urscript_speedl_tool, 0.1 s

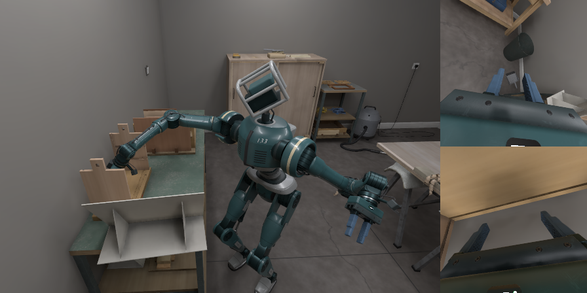R -569 755 993, -59 81 -2, 3 0 -100, 110. L 448 649 550, -49 60 -64, -84 -51 16, 40. Base. Camera 840, 0 49 87, 100 0 0

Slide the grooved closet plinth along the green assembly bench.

speedl(in_tool([0.001, 0.012, 0.042, -0.01, -0.03, -0.05]), a=5) # right
rq_move(0) # right
speedl(in_tool([0.000, 0.000, 0.000, 0.00, 0.00, 0.00]), a=5) # left
rq_move(163) # left
set_base([0.000, 0.000, 0.00])
